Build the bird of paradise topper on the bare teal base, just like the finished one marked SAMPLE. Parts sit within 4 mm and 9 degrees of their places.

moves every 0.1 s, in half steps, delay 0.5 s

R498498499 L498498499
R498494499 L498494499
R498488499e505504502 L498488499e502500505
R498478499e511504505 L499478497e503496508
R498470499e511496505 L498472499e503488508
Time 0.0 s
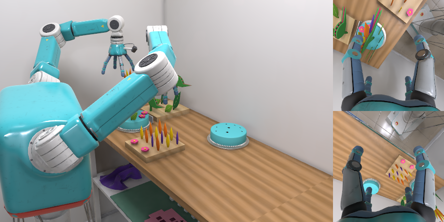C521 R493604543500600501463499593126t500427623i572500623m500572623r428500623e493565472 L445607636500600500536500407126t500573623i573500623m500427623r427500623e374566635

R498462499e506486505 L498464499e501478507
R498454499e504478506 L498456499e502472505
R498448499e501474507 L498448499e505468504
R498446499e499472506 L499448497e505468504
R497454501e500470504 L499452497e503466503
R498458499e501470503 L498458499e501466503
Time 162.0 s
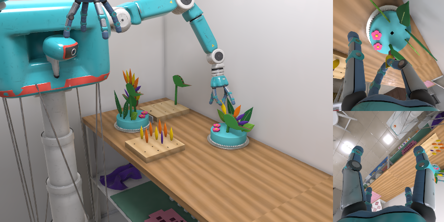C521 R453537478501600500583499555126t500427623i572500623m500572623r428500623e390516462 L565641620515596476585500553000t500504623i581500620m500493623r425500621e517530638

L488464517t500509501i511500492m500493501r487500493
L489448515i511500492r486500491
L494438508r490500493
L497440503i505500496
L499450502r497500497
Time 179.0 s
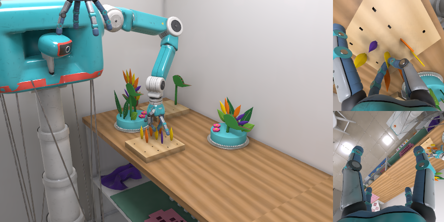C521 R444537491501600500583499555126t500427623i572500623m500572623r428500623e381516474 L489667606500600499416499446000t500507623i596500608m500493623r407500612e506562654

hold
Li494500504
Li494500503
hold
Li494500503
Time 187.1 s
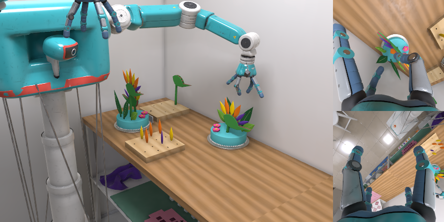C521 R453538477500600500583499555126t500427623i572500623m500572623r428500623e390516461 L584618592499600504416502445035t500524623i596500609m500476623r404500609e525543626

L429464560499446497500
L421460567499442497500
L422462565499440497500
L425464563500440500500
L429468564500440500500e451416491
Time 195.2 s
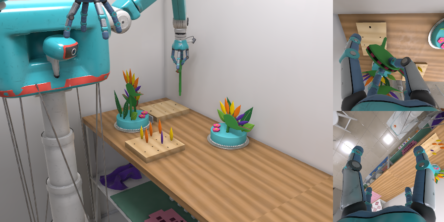C521 R453537478501600500583499555126t500427623i572500623m500572623r428500623e390516461 L519610683500600507597502476008t500509622i576500621m500487622r419500620e507503635

L527504440499560502500
L532506444499560502500
L537506447500560500500
L544506447500560500500
L548506452500560500500
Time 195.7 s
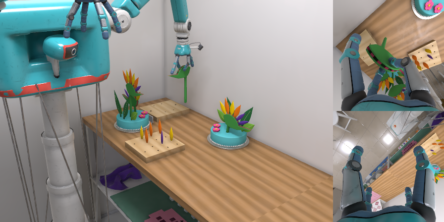C521 R453537478501600500583499555126t500427623i572500623m500572623r428500623e390516461 L522612664503600506568502427008t500509622i576500621m500487622r419500620e503496632

L554506454500560500500
L561504457500560500500
L566504462500560500500
L568506463500560500500e521528497
L569506463500560500500
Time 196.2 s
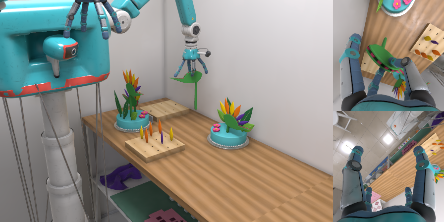C521 R453537478501600500583499555126t500427623i572500623m500572623r428500623e390516461 L533614649504600504517503402008t500509622i576500621m500487622r419500620e505496629

L569504465500560500500
L569504465501560498500
L567506464501560498500
L563510467500556500500
R499498502 L545522479500540500500
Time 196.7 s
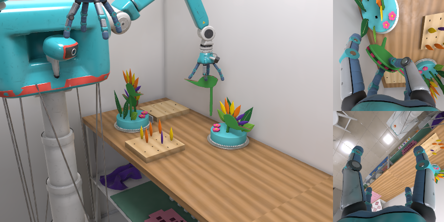C521 R453537478501600500583499555126t500427623i572500623m500572623r428500623e390516461 L550617637505600502461504408008t500509622i576500621m500487622r419500620e510502628

L525532489501522498500
L509522495
L501504498500502500500
L498496499
hold
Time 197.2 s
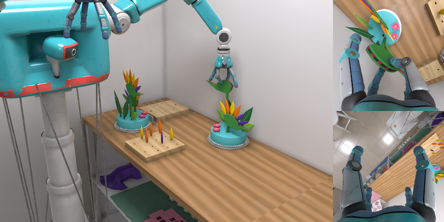C521 R453537478501600500583499555126t500427623i572500623m500572623r428500623e390516461 L568620628505600500419504442008t500509622i576500621m500487622r419500620e515514632

hold
hold
hold
hold
hold
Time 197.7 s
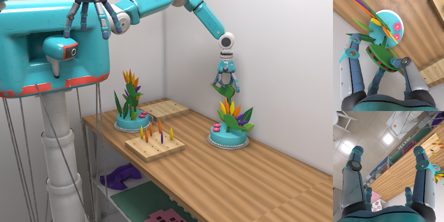C521 R453537478501600500583499555126t500427623i572500623m500572623r428500623e390516461 L571624627505600500415504448008t500509622i576500621m500487622r419500620e516521636

L498498499
hold
hold
Lt500476482m500534471
hold
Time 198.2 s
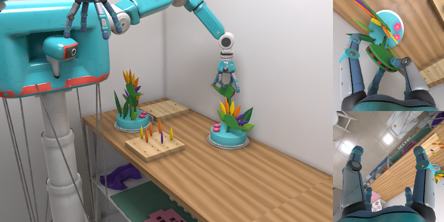C521 R453537478501600500583499555126t500427623i572500623m500572623r428500623e390516461 L571624627505600500415504447008t500509622i576500621m500487622r419500620e516521636

hold
L501500503
L503504503497500501500
L503510503
L501514503
L499516502
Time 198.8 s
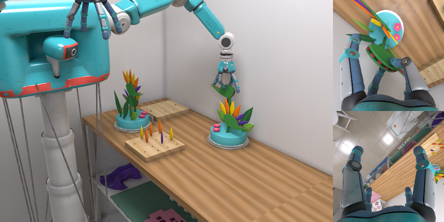C521 R453537478501600500583499555126t500427623i572500623m500572623r428500623e390516461 L571624626505600500415504447008t500509622i576500621m500487622r419500620e516521636

L499518502
L499516502
L499512502
L500504500
hold
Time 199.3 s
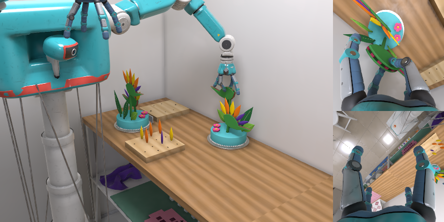C521 R453537478501600500583499555126t500427623i572500623m500572623r428500623e390516461 L571627627505600499415503447008t500509622i576500621m500487622r419500620e516525637

hold
hold
hold
hold
hold
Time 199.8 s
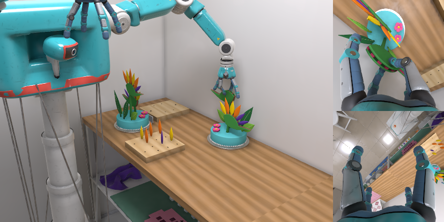C521 R453537478501600500583499555126t500427623i572500623m500572623r428500623e390516461 L571631627505600499415503447008t500509622i576500621m500487622r419500620e517529638

L497500501t500487493m500520488r498500499
Lt500499500m500501500r499500500
Lt500501500m500499500
Lt500502500m500498500
Lt500503499m500497499r501500500
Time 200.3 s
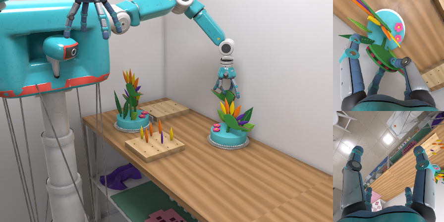C521 R453537478501600500583499555126t500427623i572500623m500572623r428500623e390516461 L571631627505600499415503447008t500509622i576500621m500487622r419500620e517529638

L500494500t500507500i506500497m500496500r496500498
L500474500t500507500i513500493m500495500r491500494
L498454499i514500492m500498500r489500493
L493440492t500502500i513500491
L488440479i509500493m500501500r495500496
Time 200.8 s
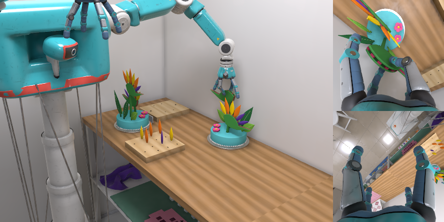C521 R453537478501600500583499555126t500427623i572500623m500572623r428500623e390516461 L571631627505600499415504447014t500512623i576500621m500485623r418500619e517529638

L474460446i506500495
L460484418i504500497
L455496405r497500497e501478474
L454498404r497500497
L453498406r497500497
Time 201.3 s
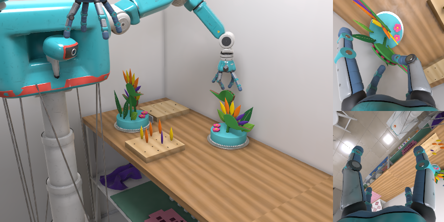C521 R453537478501600500583499555126t500427623i572500623m500572623r428500623e390516461 L570621625505600499415504447024t500519623i591500613m500481623r410500614e516521635

L457494410500500500500r498500498
L465496427e508504486
L474498446e508504486
L485498471r498500498e503502493
Lr496500496e501502498
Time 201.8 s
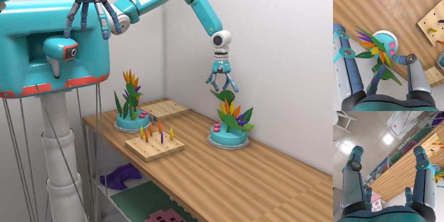C521 R453537478501600500583499555126t500427623i572500623m500572623r428500623e390516461 L559619602505600499415504448024t500519623i596500608m500482623r407500612e515512628

hold
hold
hold
hold
L499496502
